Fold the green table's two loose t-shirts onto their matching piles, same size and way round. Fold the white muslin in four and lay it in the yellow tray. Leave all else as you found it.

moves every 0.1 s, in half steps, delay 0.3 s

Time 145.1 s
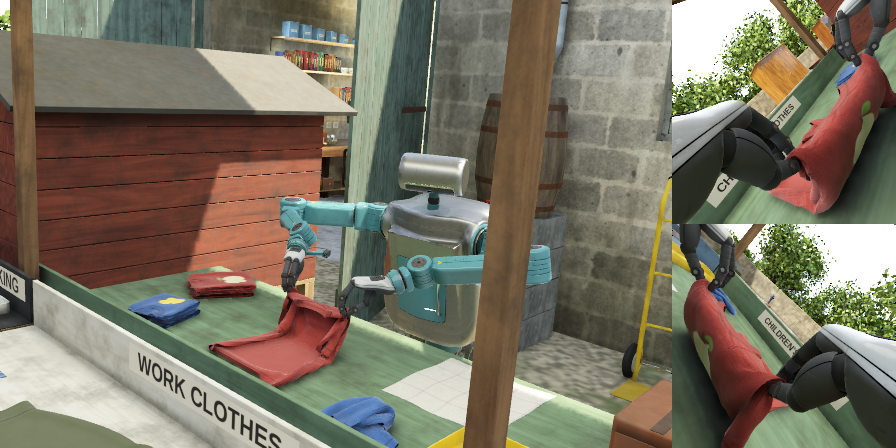C512 R474653724490587452483451415000t515542623i517557626m503552624e466618838 L514653681451587493586549513000t516458622i522443625m505444624e628611669

R531540532502496499500 L534540529501506496500
R528536530502494499500 L530534528
R526532529502494500500 L529532526500504498500
R524530527 L527530523500506500500
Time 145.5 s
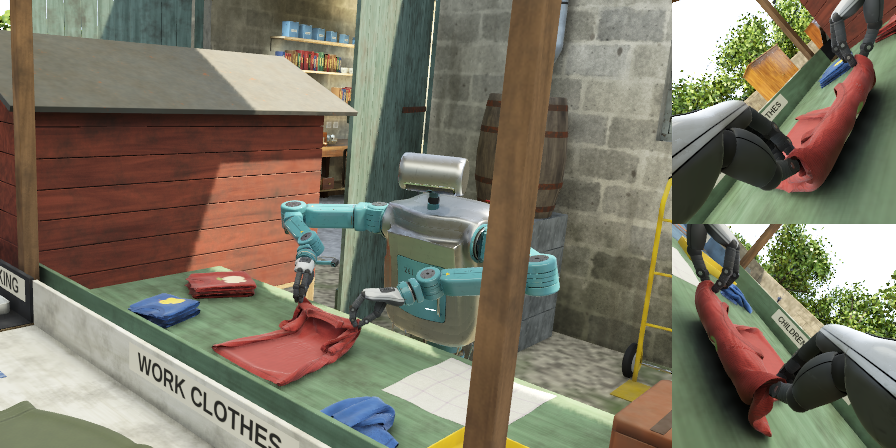C512 R482663731492588453486452413000t515542623i517557626m503552624e467623844 L522663689452588495587548510000t516458622i522443625m505444624e634617669

R523528524500496500500 L525528523498506500500
R521526524500494500500 L523526522498504500500
R519524521 L522524520500504498500
R518522519500496500500 L520522517500506498500
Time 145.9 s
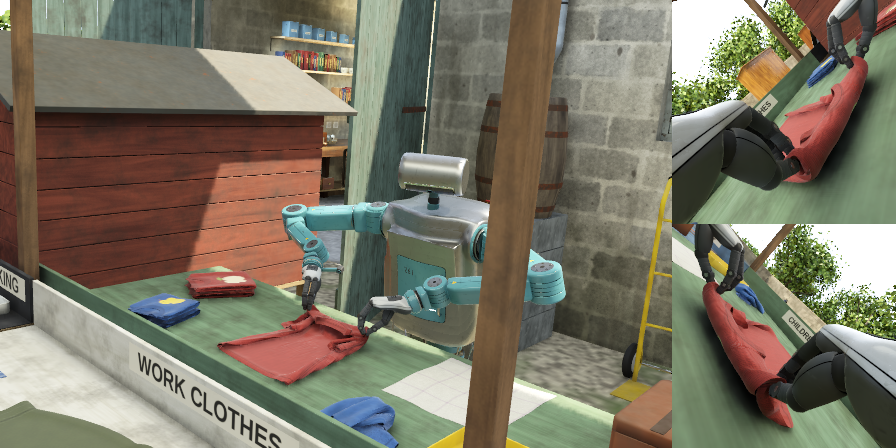C512 R488670737494588453489453413000t515542623i517557626m503552624e468628849 L528670694453588497588547507000t517458622i522443625m505444624e638621670

R516518518500494500500 L519518515
L512510509500502500500
R503504505
L500502500
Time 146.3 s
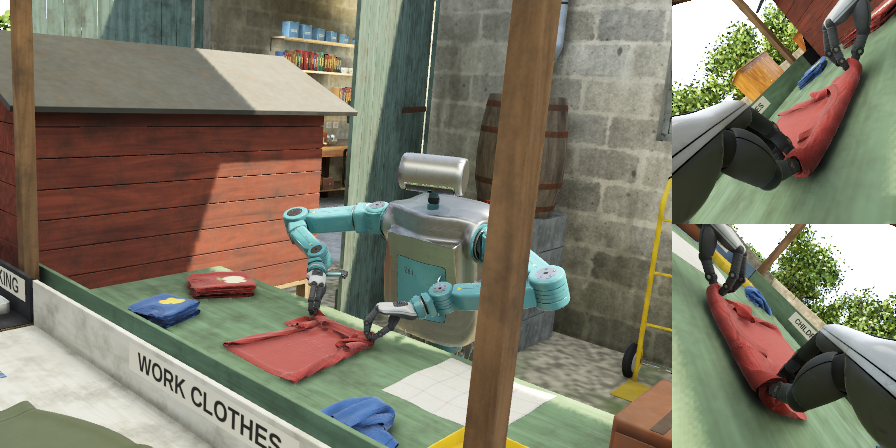C512 R492675742495588453492452412000t516542623i517557626m503552624e470631852 L533675699453588498588547504000t517458622i522443625m505444624e641625671

hold
hold
R495500503502500499500 L502500499500500498500t502479491
R495500505504500499500t502516494i503484494m501497499 L505500497501500496500t501485494i498513495m500504498
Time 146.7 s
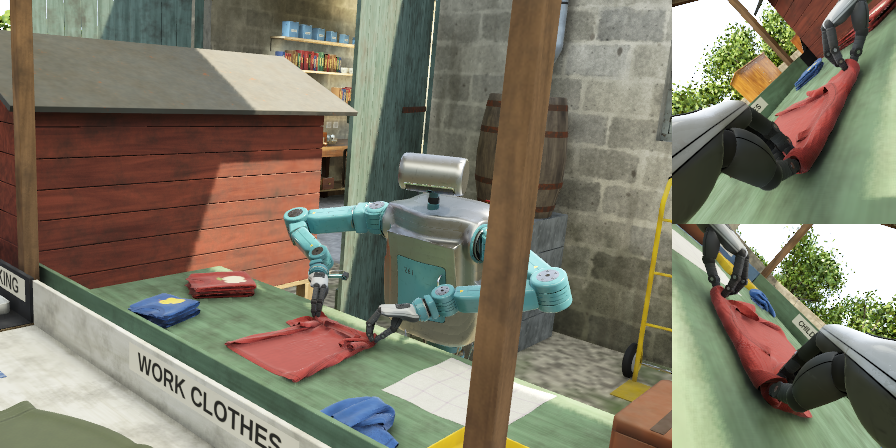C512 R494676743496588452494452412000t516542623i517557626m503552624e470631854 L534676700453588498588547503000t517458622i522443625m505444624e642626671

R497500505504500501500t500502499i504494498m501503501 L505498497t499498499i499504498m499500500
R497498503504502501500t499494501i503499499m501505501 L504498499499500496500t499507502i499498500m499497501
R497498503504502499500t498488501i502505499m500510501 L502498499499500496500t499511502i499494500m500494501e495484497
R500498502504500499500t498492501i501502499m500505500 L502498499501500496500i499496500m500496501
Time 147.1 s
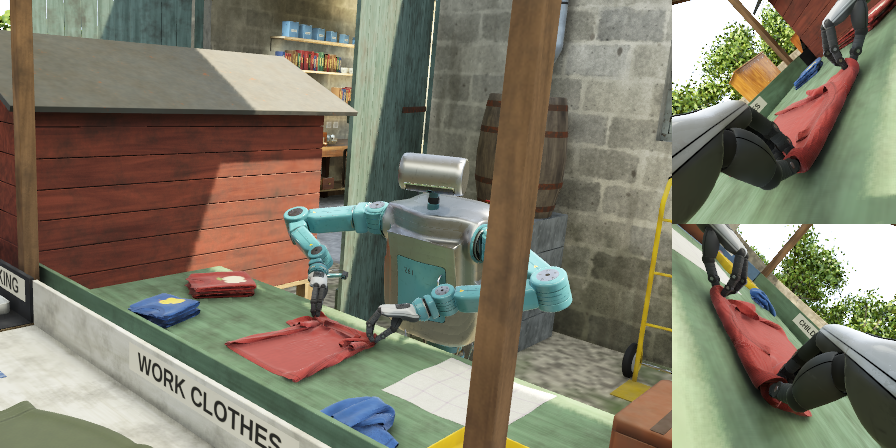C512 R493676743497589454494454412000t516542623i517557626m503552624e470630854 L535676700454589499589546503000t517458623i522443625m505444624e643625671

R500496502504498501500t499491500i501507500m500507500 L502496500501502496500t500509500i500494500m500494500
R502496500504500501500t500497500i500503500m500502500 L502496500499502496500t500502500i500498500m500498500
R502496500504500499500t500494500i500507500m500506500 L501496502499500496500t500505500i500495500m500494500
R500494500504500499500t500498500i500503500m500503500 L500496502501500496500t500502500i500498500m500497500
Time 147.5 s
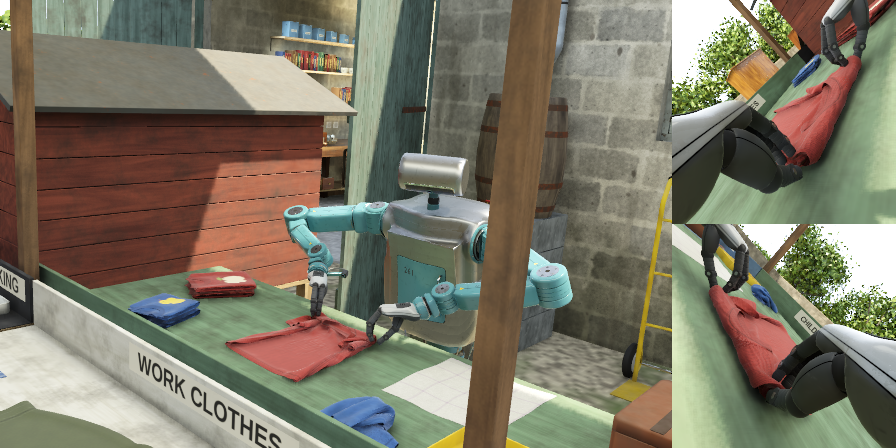C512 R493676744497590456493456410012t515533624i521560625m504561625e470629854 L536676699456590499590544503014t515467624i521439625m504439625e642623671

R500488498508500500500t500495500i500505500m500505500 L500488500502500492500t500504500i500496500m500496500
R502480499513500499500t500497500 L498480500501500488500t500502500i500498500
R505472497515500499500t500496500i500503500m500503500 L498470501499500485500t500503500i500497500m500497500
R505468495515500499500i500503500m500503500e491462477 L499466504499500485500
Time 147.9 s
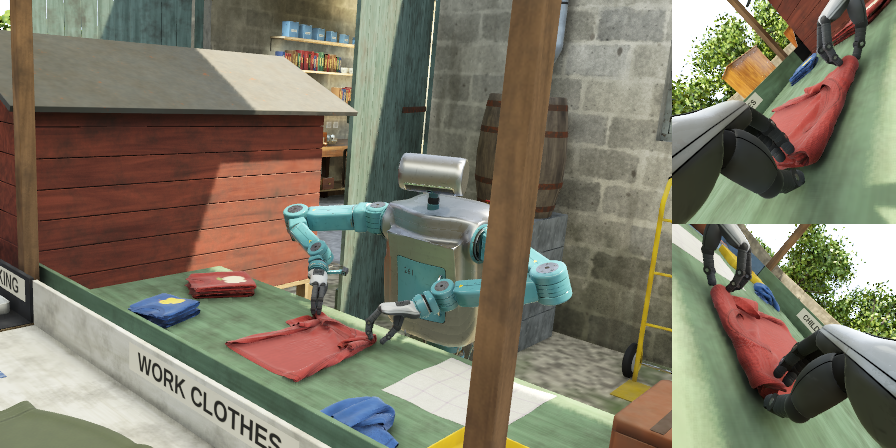C512 R493675745497591459493459409023t515528624i521566625m504566625e469628853 L536675700459591499591541502024t515472624i521434625m504433625e641621671

R503470495513500499500t501498500e494462476 L497470503501500486500t500503500i500497500m500498500
R504476493513500499500t501498500 L495478503501500486500m500498500
R505486487515502498500 L491486502502498484500t500502500
R509492482517504498500 L487492503502496484500i500499500
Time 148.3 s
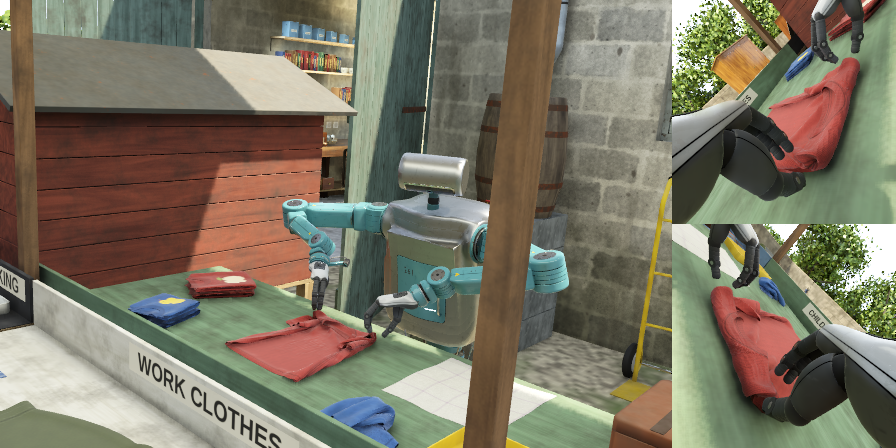C512 R494670744497595468493468405031t515524624i521570625m504570625e468621849 L536669700468595499595532503029t515475624i521431625m504431625e638612670

R509496473519504498500 L478496505500496484500
R511498464519504498500m500501500 L470496505500496484500t500501500
R511498455517504498500 L464498505500494482500
R513496448516504500500t500499500i500501500 L457498506502494482500m500499500e429462511
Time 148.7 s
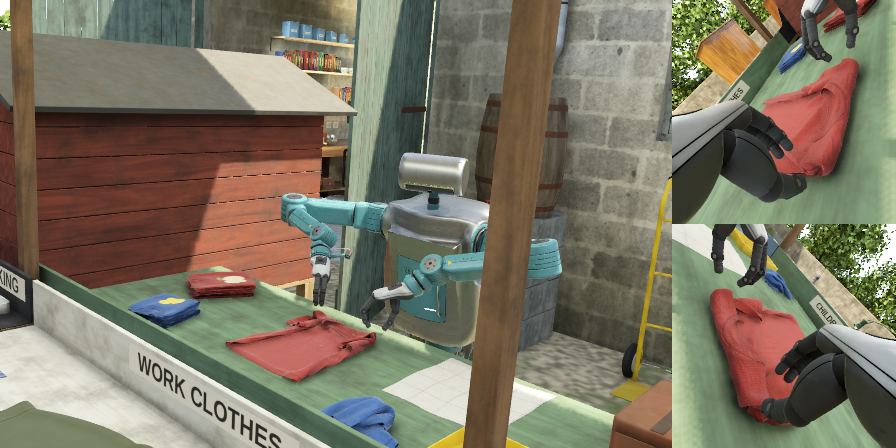C512 R495666742498598479491479403034t515523624i521571625m504571625e466615841 L535666701479598500598521504033t515477624i521429625m504429625e632605670

R516498444516506500500 L453498507502496484500
R516498444515506499500 L453498505501496486500
R509500463509502498500 L470500503500498492500
hold
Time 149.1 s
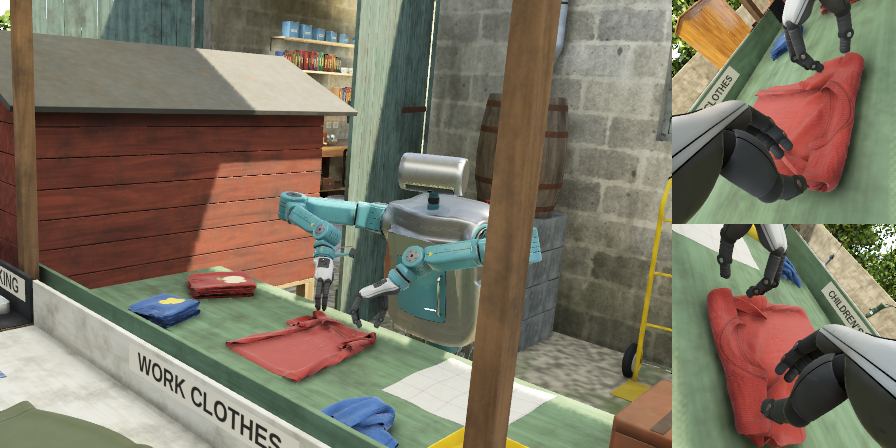C512 R498666733499600493488493401034t515522624i521571625m504572625e466611825 L528666702493600500599507508034t515478624i521429625m504428625e618597672

L500498502500500500500
hold
R500500500 L500500500
R500502500 L500504500
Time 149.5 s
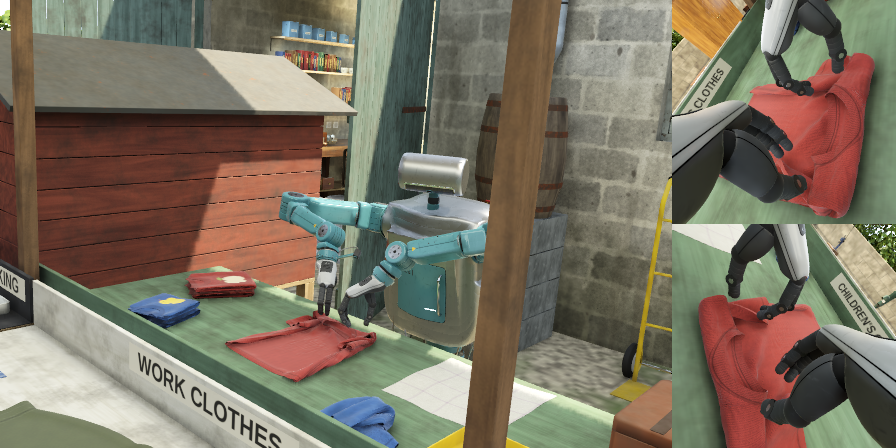C512 R500666726500600500486500401035t515522624i521572625m504572625e468609814 L522666703500600500600500510035t515478624i521429625m504428625e609594674

R498516500500504502500e501500496 L498518501500498500500
R498532500500506500500 L493532502500496500500
R498536500500506500500 L493540502500494500500
R498536501500506500500 L493538502500494500500t500501500i500499500
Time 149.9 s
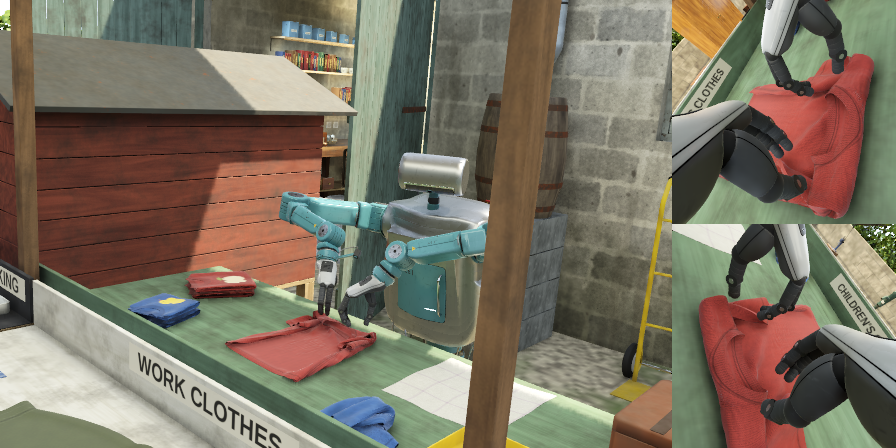C512 R500666726500600500486500401035t515522624i521572625m504572625e468609814 L522666703500600500600500510035t515478624i521429625m504428625e608595674

R498532501500504500500 L493534502500494500500
R498528501500504500500 L493530502500494500500
R498522500500506500500 L495522503500494500500
R500514500500506500500 L498512501500494500500e491502502
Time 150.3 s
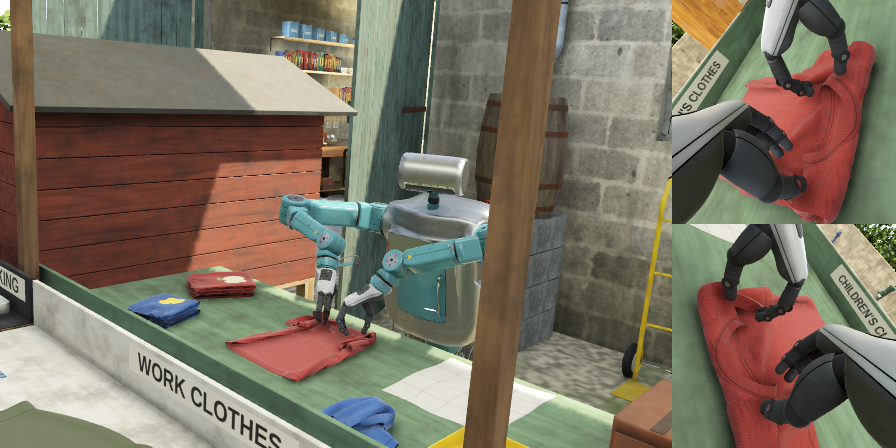C512 R499673726500600500481500402035t515522624i521572625m504572625e468613813 L520673703500600500599500514035t515478624i521428625m504428625e605599673

R500506502500504500500 L500506500
hold
hold
Rt500501500i500499500m500499500 Lt501499500i500502500m500502500
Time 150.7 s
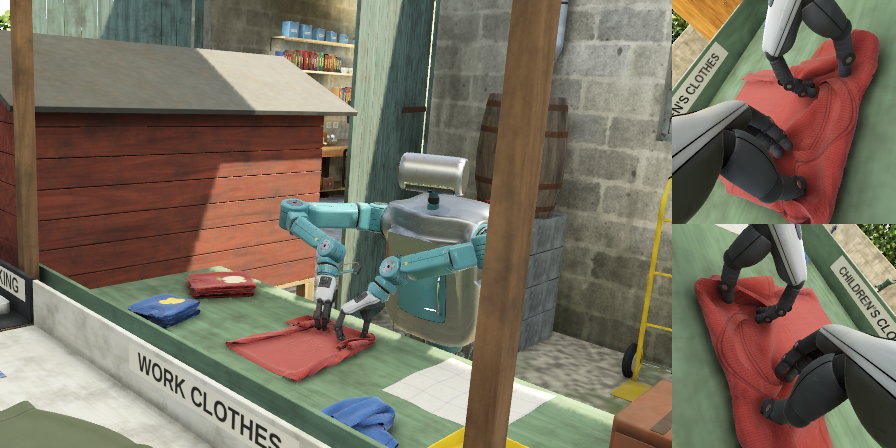C512 R499678726500600500478500403035t515522624i521572625m504572625e468616812 L519678704500600500598500518036t515479624i521428625m504428625e602602674

Rt500503500 Lt501496500
Rt500501500 Lt501492499i500505499m500503499
Rt500502500 Lt501490498i500506499m500503499
Rt500506499i500497500m500498500 Lt500494499i500504499
Rt500507499i500496500 Lt500499500i500501500
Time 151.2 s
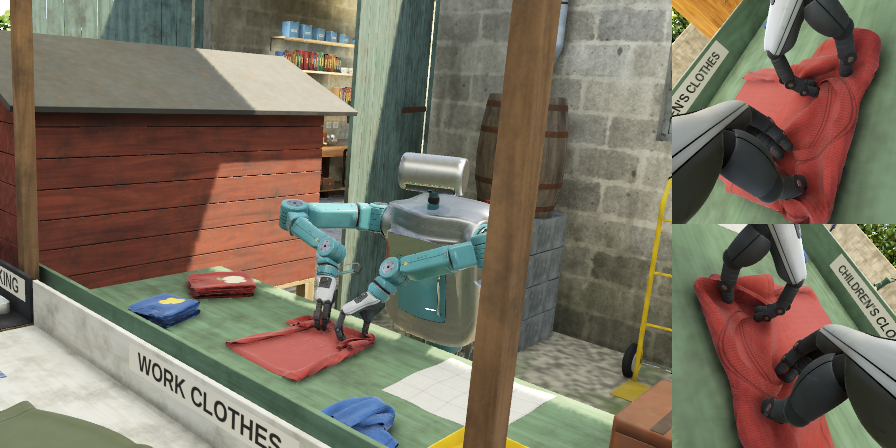C512 R499678726500600500477500403033t515523624i521571625m504571625e468616812 L519678704500600500598500518032t515477624i521429625m504429625e602602674

Rt500508498i500495499m500497499
Rt501508498i500494499m500496499 L501500502
R501500502t501508498i500494499m500496499 Lt500499500i500501500m500501500
Rt501507499i500495499m500496500 L502500500t500495499i500503500m500503500
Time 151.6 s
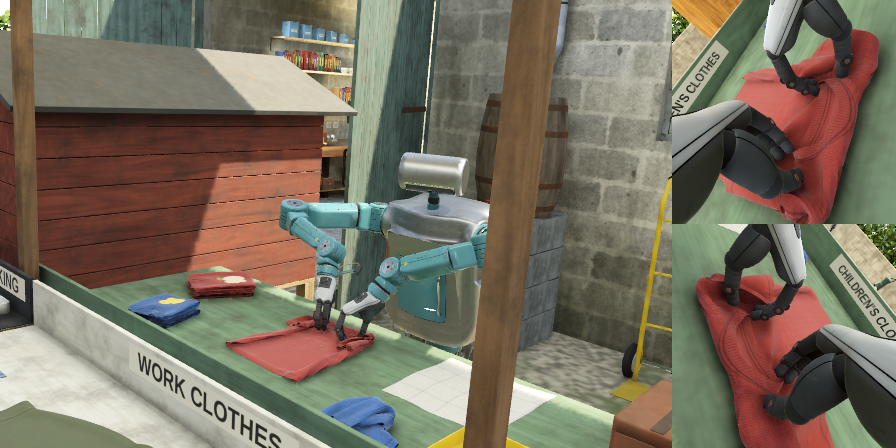C512 R499678726500600500477500403025t515529623i521568625m504569625e468616812 L519678704500600500598500518022t516470623i521434624m504432624e602602674

Rt500507499i500495499m500496500 L502500500t501491498i500506499m500504500
R501500502t500507499i499495499m500496500 L504500501t501486496i500509498m500506499
Rt500506498i499495499m500496499 Lt501487496i500510497m500506498
R501500502t500504499m500497499 L502500500m500505499
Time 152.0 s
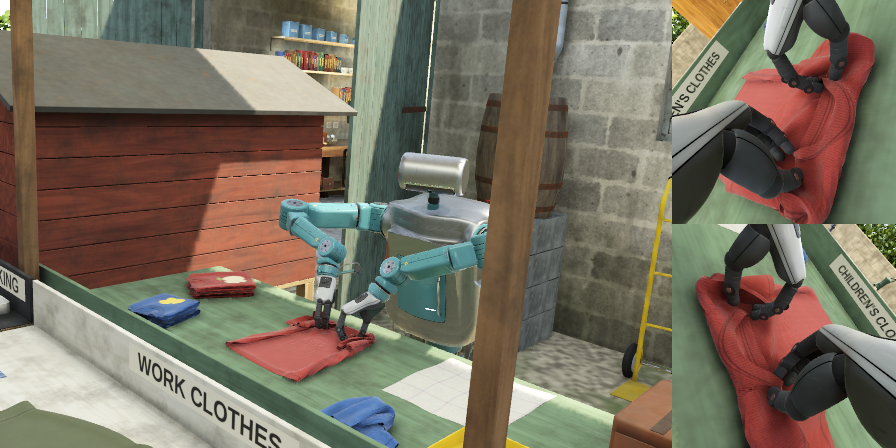C512 R499678726500600500477500403011t516537621i521562624m504565624e468616812 L520678704500600500598500518019t516468623i521435625m504434624e602602674

R503500503m500497500 L501500502t500495499i500505499m500504500
Ri500498500 L503500503
R501500502t500504499i500496499m500497499 Lt498511505i500496503m500499502
R501500502t501507498i500494499m500496499 L504500501t499509503i500495502
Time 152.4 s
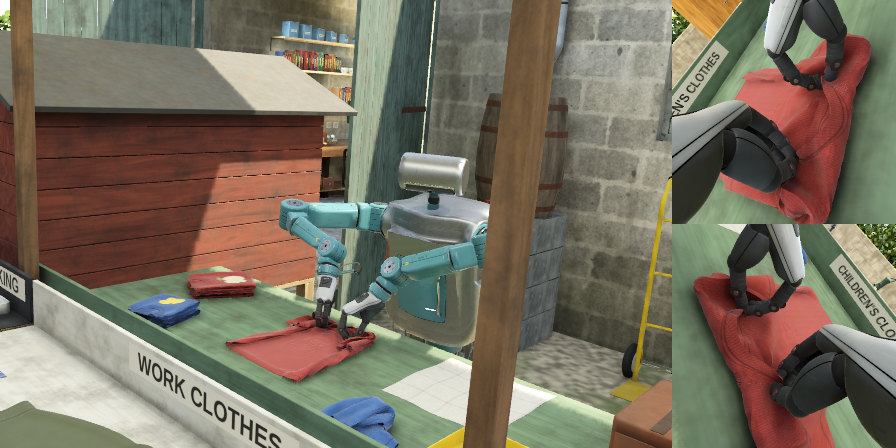C512 R499678727500600500477500403002t516542621i520557623m504561624e468616813 L520678704500600500598500518000t517456619i521444622m504440623e603602673

R501500502t501510497i500492498m500495499 Lt499508503i500496502m500499501
R501500502t501512496i500491497m500495499 L502500500t500501501
Rm500495498 L502500500t501494499i500504499m500502499
R502502500t500510496i500491497 Lt501488496i499508497m500504498
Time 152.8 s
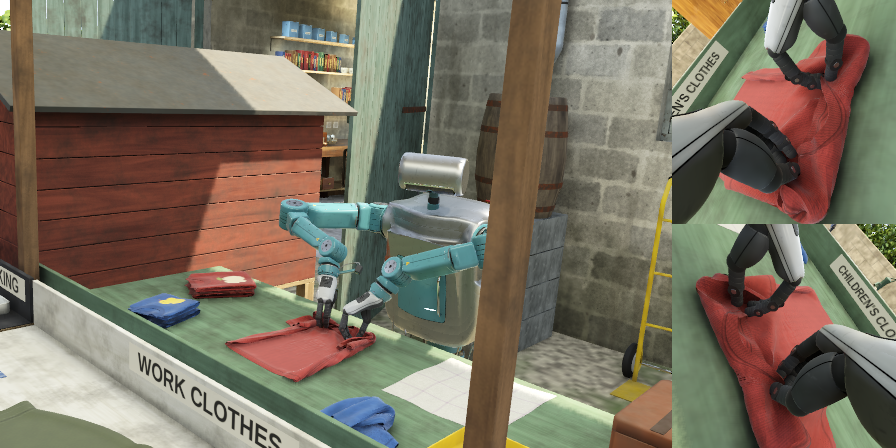C512 R500678728500600500477500403000t516543621i520557624m504558624e468616813 L521678705500600500598500518008t515463623i521441625m504440625e603602673

Rt500508497i500492498m501497499 Lt501488496i499508497
Rt500506498i500494498 Lt500494498i500504499
Rt500508498i499493498 Lt501494498i500504499m500501500
Rt500509497i499492497m500497499 Lt501490496i500507497m500503499
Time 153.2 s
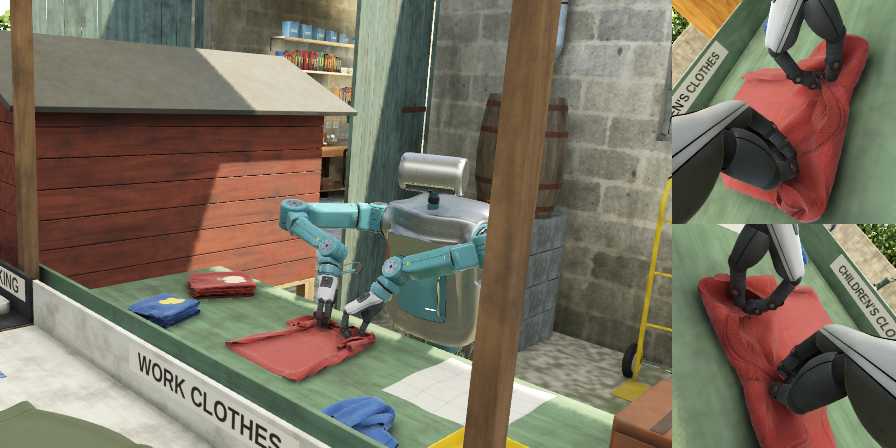C512 R500678728500600500477500403000t517543622i521557624m504556623e468616813 L521678705500600500598500518000t516457622i521445623m504443624e603602673

L502500500t500507503i500499502m500500502
Rt500508497m500497499 Lt500503501i500500501m500498501
Rt500507497i500493497 Lt500508503i500498501m500498502
Rt500506498i500493498m500498500 Lt500501501i500501500
Rt500509497i500491497m500497499 Lt501494498i500504498m500502499
Rt501517492i499486494m500494497 Lt502484494i499511496m500506498
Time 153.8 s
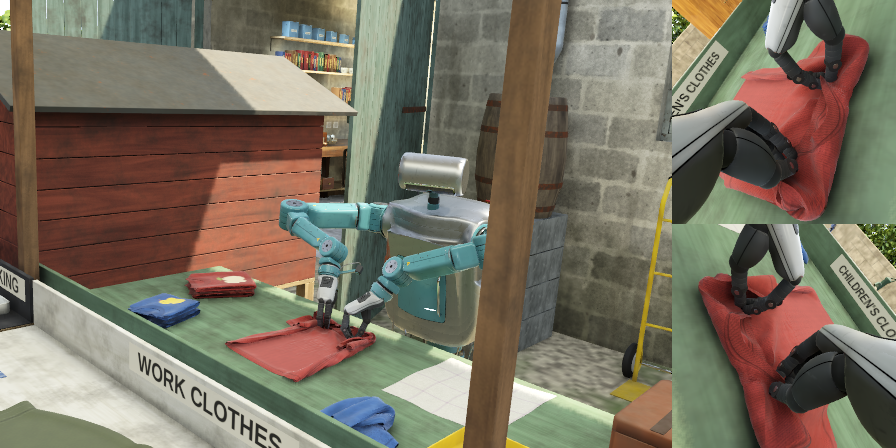C512 R500678728500600500477500403000t517543622i521557625m504555624e468616813 L521678705500600500598500518000t515458623i521444625m504444624e603602673

R501500502t501520491i499484494m500493497 Lt503477489i499515493m501509496
Ri499484493
R500500500i498484493
Rt502519491i497483493 Lm500504498
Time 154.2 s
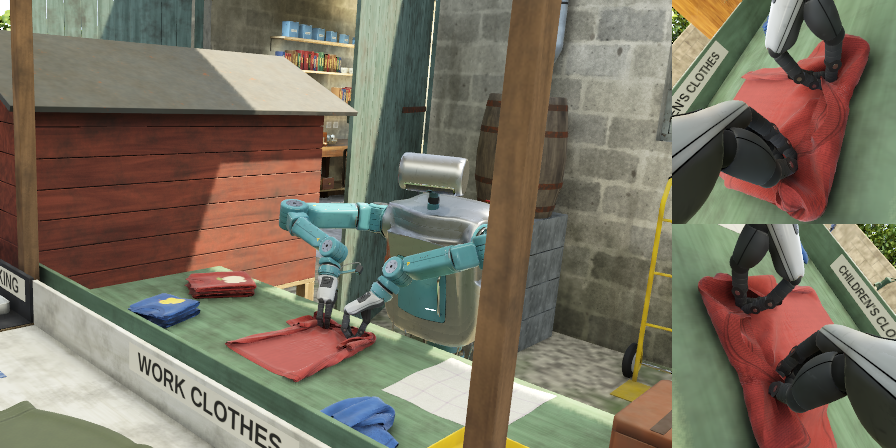C512 R500678728500600500477500403000t517543622i521557625m504553623e468616813 L521678705500600500598500518000t515455622i521447624m504447624e603602673

Rm500498499
Lt500504503i499501501m499501502
Rt504519491i499482492
Lt500502503i499503501m500502502
Lt500498501i499505500m500504501
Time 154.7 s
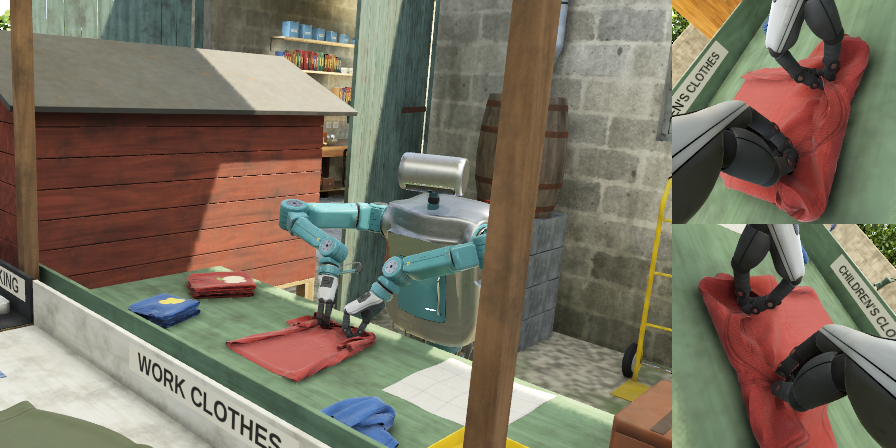C512 R500678728500600500477500403000t514545622i521557625m504548622e468616813 L521678705500600500598500518000t515453621i522447624m505448623e603602673

Lt500496500i500506499m500505500
Lt501494498i499506498m500503499
Lt502483493i499513495m501506496
Lt503473488i498519491m501509494
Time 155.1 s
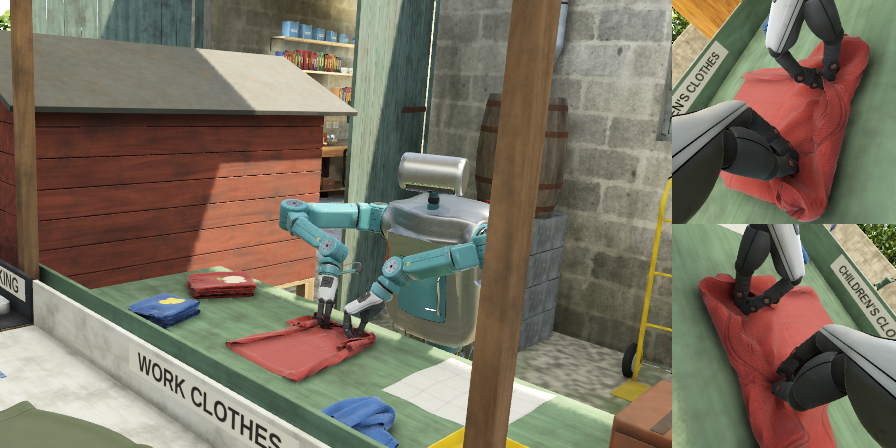C512 R500678728500600500477500403000t514546622i520557625m504549622e468616813 L521678705500600500598500518000t515457625i521447626m504450626e603602673

Lt504471487i497520491m501510494
hold
hold
hold
R502492500502498500500 L498490500
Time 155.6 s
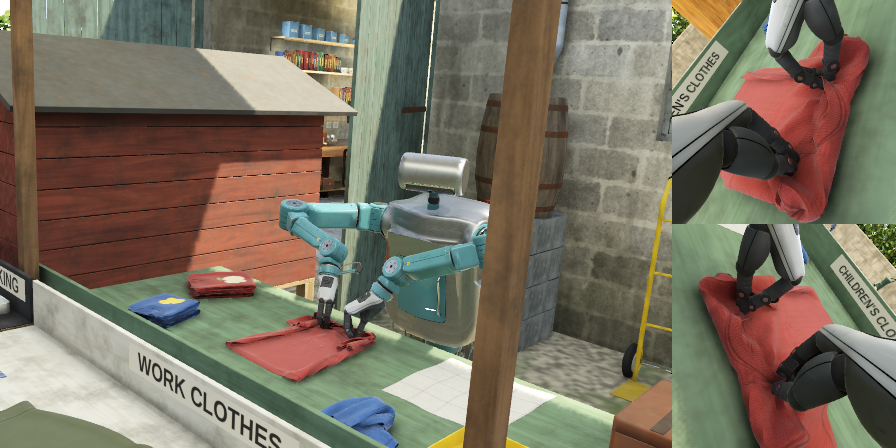C512 R500678728500600500477500403000t514546622i520557625m504549622e468616813 L521678705500600500598500518000t514454624i521449626m504452625e603602673

R504482501504498499500 L496480499
R503480503504498499500 L493480496
R503482503504496499500 L489486493
R505484503504496499500e500480498 L478496488
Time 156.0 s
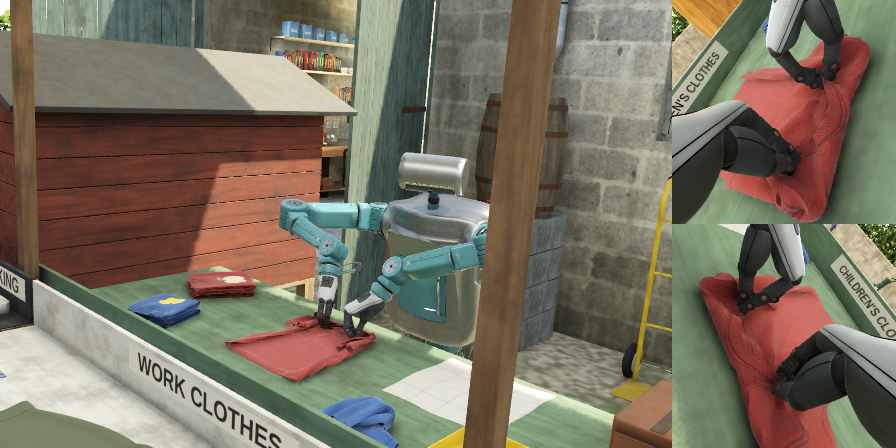C512 R500677728500600501478500403000t514546622i520557625m504549622e468616813 L521678705500600500598500518000t514453624i523450625m504452625e603602673

R505484503504498499500 L467500484
R507486506502498499500 L465504483
R508486508 L469506484e477498509
R510486509500498500500 L482510491e482504506
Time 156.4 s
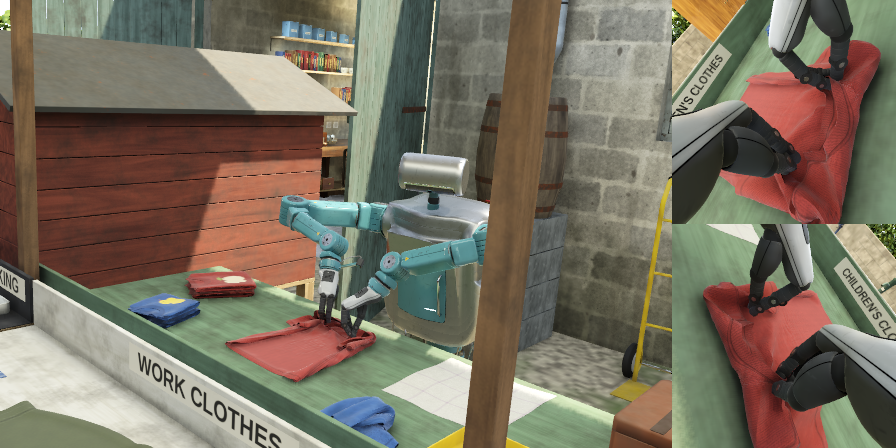C512 R501673729500600504480504402000t514546622i520557625m504549622e468612813 L519675703500600500598500518000t514453624i523450625m504452625e603600674

R510486509 L493512496e494508501
R510492509 L500516498e496510499
R510494509500498500500 L500512500
R510498509 L505506505500502500500
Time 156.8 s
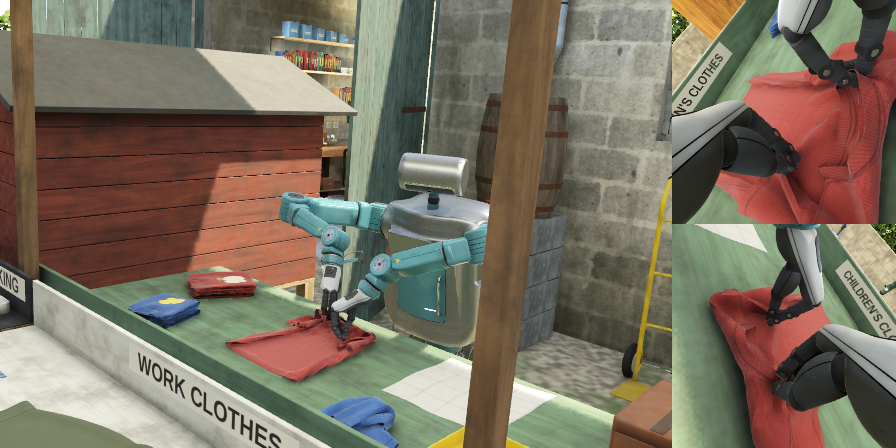C512 R503670730501600505481505402000t514546622i520557625m504549622e468610813 L512676700501600500598499518000t514453624i523450625m504452625e598601675

R508498508500496500500 L508500508500504502500
R510500509 L516498512500506502500
R510500509500498500500 L522500518500506500500
R508502508500498500500 L526498521500506500500
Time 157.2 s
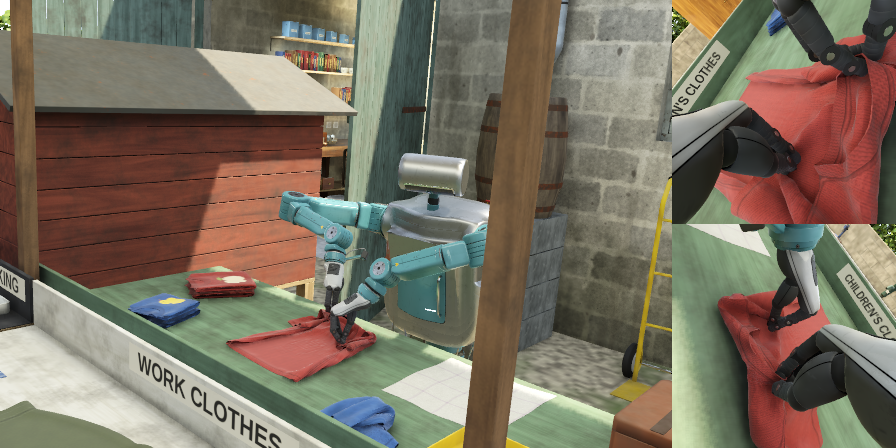C512 R505669732501600505482505402000t514546622i520557625m504549622e468609814 L512678701500600500598499518000t514453624i523450625m504452625e598602675

R510502509500496500500 L527496523500506500500
R510502509 L527496523500506500500
R509502506502496500500 L528498521500506498500
R509502506 L524498520
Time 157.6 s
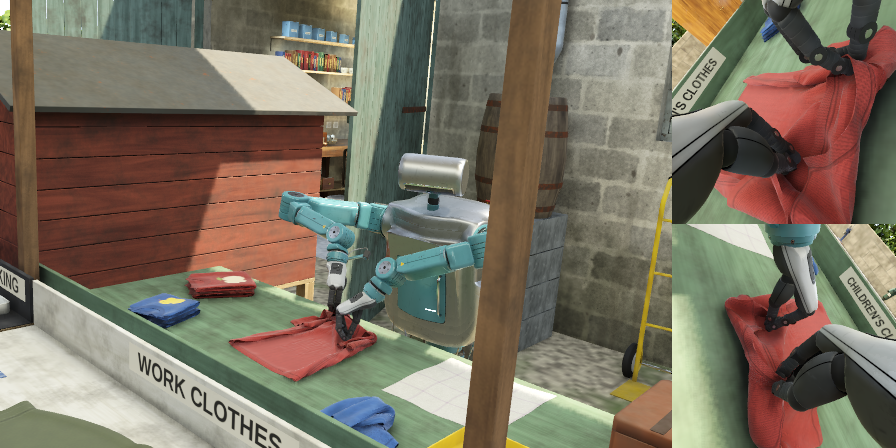C512 R507669734500600505484505401000t514546622i520557625m504549622e467609815 L517678704500600500599500513000t514453624i523450625m504452625e601602674

R510502509500496498500 L522498518500504500500e511494499
R510502511 L522498518500506500500e511494499
R510502511500496500500 L522496518500506500500e511496499
R510504509 L522498518500504500500e511496499
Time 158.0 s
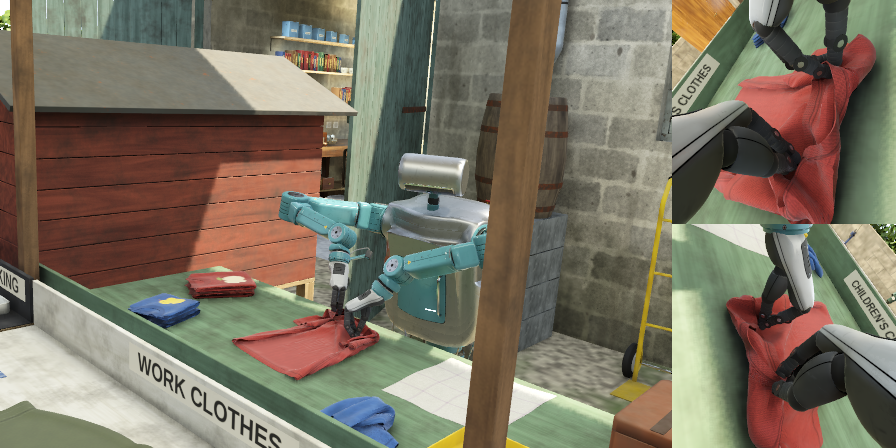C512 R509669736500600505487505401000t514546622i520557625m504549622e467609815 L523678709500600500600500510000t514453624i523450625m504452625e604602673

R512504509498496500500 L522498518500504500500
R514506510496496499500 L522498520500504498500
R512510511498496500500 L522500520500504498500
R510510511498496501500 L522500520500504500500
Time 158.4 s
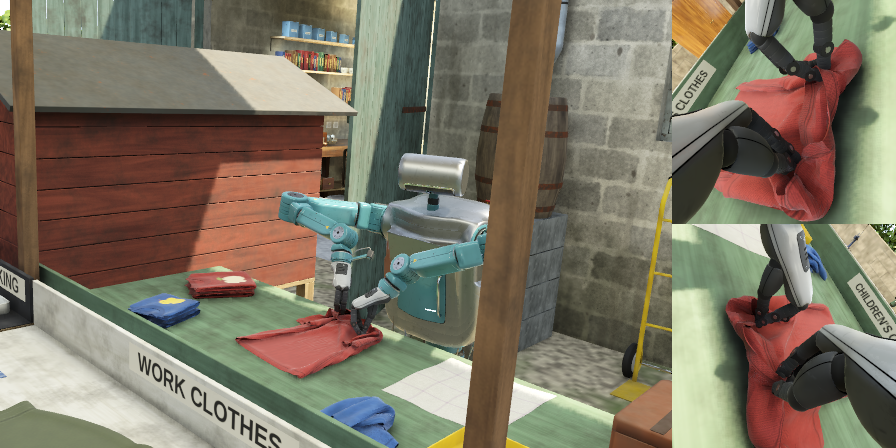C512 R511670738500600505489505401000t514546622i520557625m504549622e467610816 L527677713500600500600500506000t514453624i523450625m504452625e606601673

R512510511498496501500 L522502520500504500500
R514512512498496500500 L522502520500504500500
R512514511498496500500 L522502520500504500500
R512514511498496500500 L524504520500504500500
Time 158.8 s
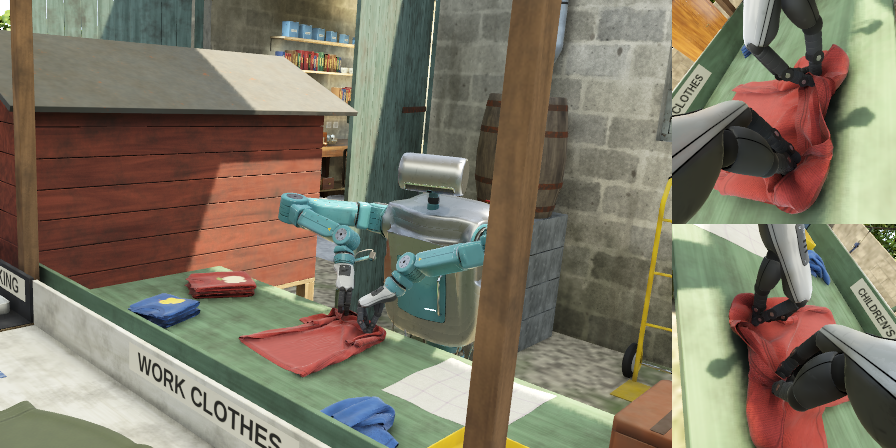C512 R514671740500600503493503400000t514546622i520557625m504549622e467611817 L532677717500600500600500503000t514453624i523450625m504452625e608601672

R514516512498496500500 L524506520500504500500
R514516512498496500500 L522506520
R512514511498496500500e500506502 L520506519500502498500e498502500
R506510508 L513504514e496498501
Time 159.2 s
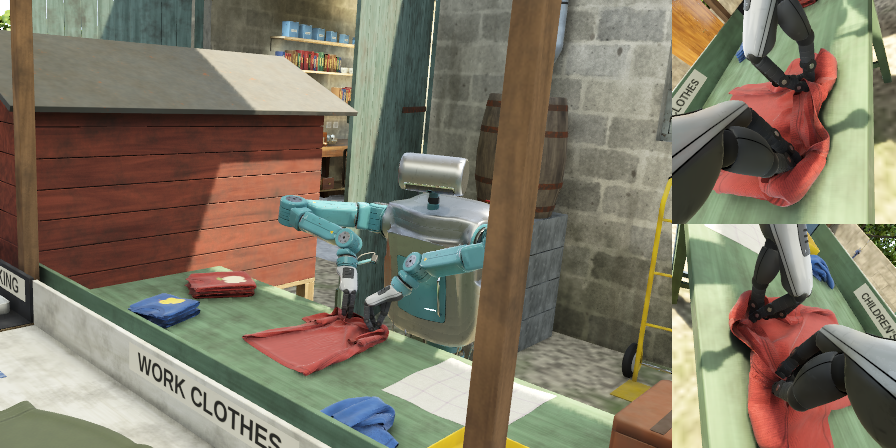C512 R517674742500600501496501400000t514546622i520557625m504549622e467614818 L537677721500600500600500500000t514453624i523450625m504452625e610603672

L505500505500502500500e500498500
L500500500e502498499
hold
Li496517492m501509495
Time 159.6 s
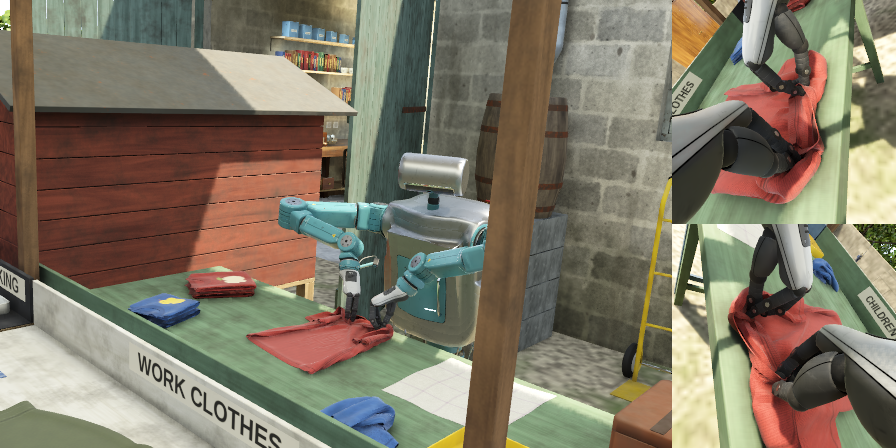C512 R519677744500600500498500400000t514546622i520557625m504549622e466616818 L542678725500600500600500498000t514453624i523450625m504452625e610604671

Rt503512495i500486495m500500501 L500496500t503482492i497512495m501505497
Rt502500500i501495498m500506502 L500492500t502494498i498506498m500501499
Rt501488503i501504500m500510503 L500488500t501509500i499494500m500494499
R500498500t501490503i500501500m500508503 L499486498t501504500i499499500m500497500
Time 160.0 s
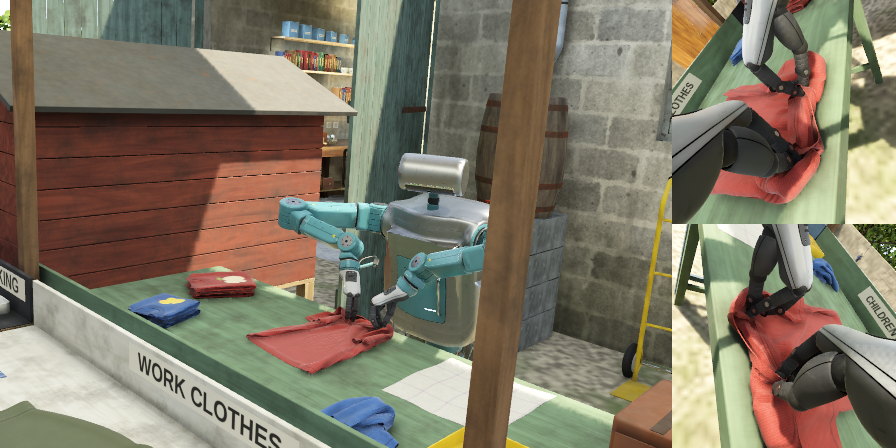C512 R519677744500600500498500400000t514546622i520557625m504549622e466616818 L542678725500600500600500498000t514453624i523450625m504452625e610603671

R500496500t501484502i500507500m500512502 L499484498t501508500i500493501m500492501
R500494500t500494501i500503500m500507502 L499482498t501503500i499499499m500497500
R500484500t500492500i500507500m501512501 L499476498t501507500i500492500m500493500
R498472500t500499500i500501500m500502500 L497472497t500502500i500499499m500499500
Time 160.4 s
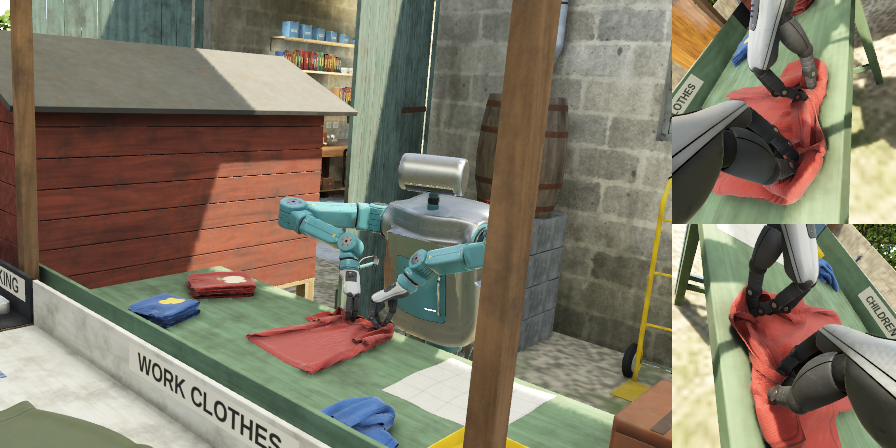C512 R519677744500600500498500400006t515537624i521559625m504557625e466616818 L541676725500600500600500498000t514458624i522447626m504448625e611602672

R494460499t500495499i500505500m500504499 L498466493t500507500i500494500m500494500
R492454500t500498500i500501500m500499500 L496464491t500503500i500499500m500498500
R490456500t500495500i500505500m500504500e502482509 L497468489t500508500i500493500m500492500e515472506
R490464500t500497500i500502500m500502500e501472513 L495476486t500502500i500498500m500498500e514478503
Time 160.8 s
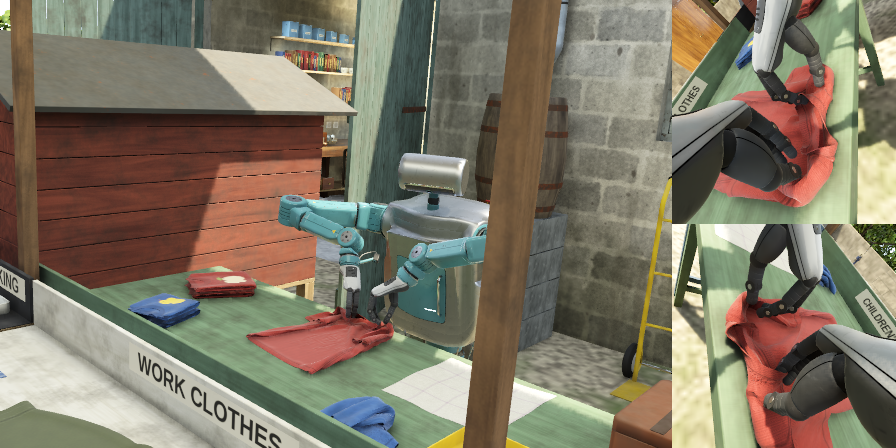C512 R519673744500600500498500400021t515529625i521564625m504567626e466613819 L541670724500600500600500498007t515464624i521442626m504442625e612598672

R486478497500498500500t500497500i500503500m500503500 L494484482500502500500t500506500i500494500m500494500e516488502
R483488494500496502500 L493490480500504500500t500502500i500498500m500498500e517494498
R476496490500494500500i500502500 L490496473500506500500t500504500i500495500m500495500e515498499
R468496486500494500500t500499500m500501500 L485496468500506500500t500502500i500498500m500498500
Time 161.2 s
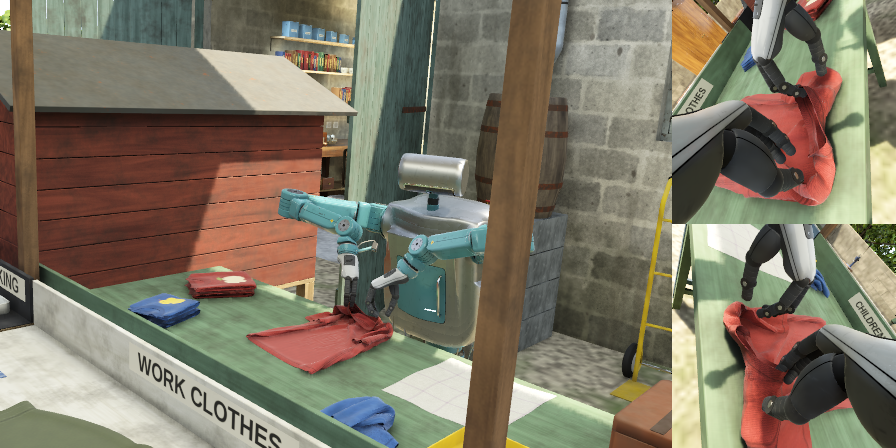C512 R517664744500600500498500400029t515525624i521568625m504569625e467608821 L540664721500600500600500497018t515470624i521437626m504437625e616593673

R465496483500494500500 L483496461500506500500t500503500i500497500m500497500
R460496478500494500500t500499500 L480496454500506500500
R453498474500494500500 L478498447500506500500t500502500i500498500
R448498471500496500500t500499500 L477498443500506500500t500502500m500498500
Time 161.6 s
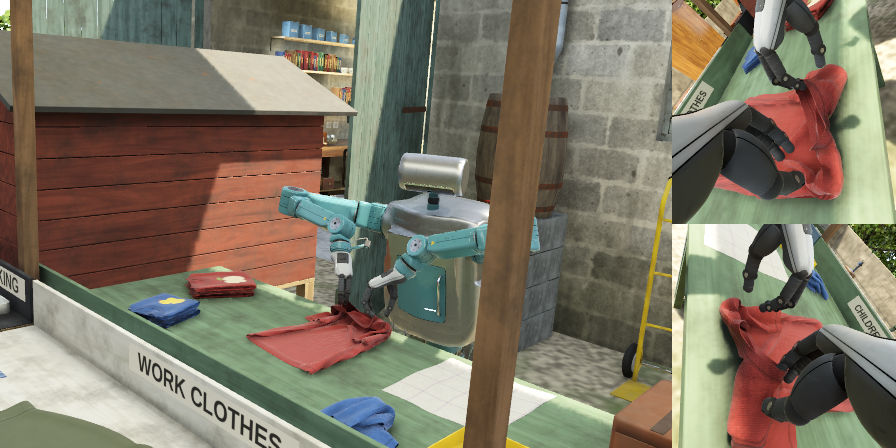C512 R511663742500600500503500400032t515524624i521571625m504570626e466606824 L537663715500600500600500493026t515473624i521433626m504432625e619592673

R440498467500496500500 L474498438500506500500
R437496464500494500500i500501500m500501500e502498492 L469498433500506500500t500502500i500499500e496506501
R431498462498494500500 L466498428
R426498459498494501500t500499500 L465498423498506500500t500502500i500498500m500499500
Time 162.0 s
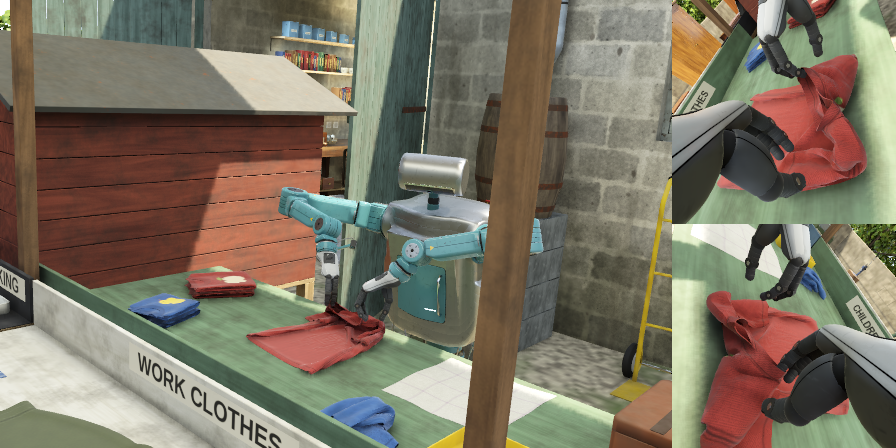C512 R500662736500600500506500400033t515523624i521571625m504571626e466607825 L532662703500600500599500488030t515476624i521431626m504430625e621593673

R422500456500494502500 L465500417498506500500
R419500451500494502500 L462500412500506502500m500499500
R414500450500494500500 L459500409500506502500
R415500452500496500500 L460500412498506500500
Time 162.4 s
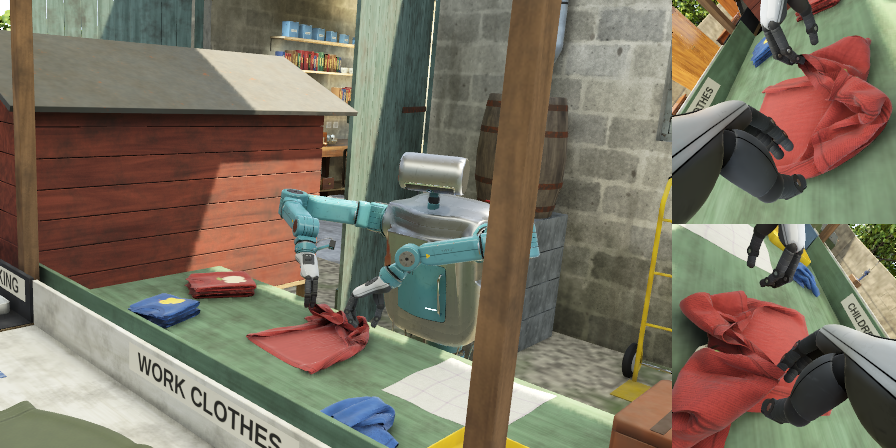C512 R485662727500600500511500401034t515522624i521572625m504572626e466608822 L525661687501600500599499484033t515477624i521429626m504429625e618596672

R446500470500498502500 L477500445498504500500
Re502496490 L492500482
L500498498e502494500
Le504492501
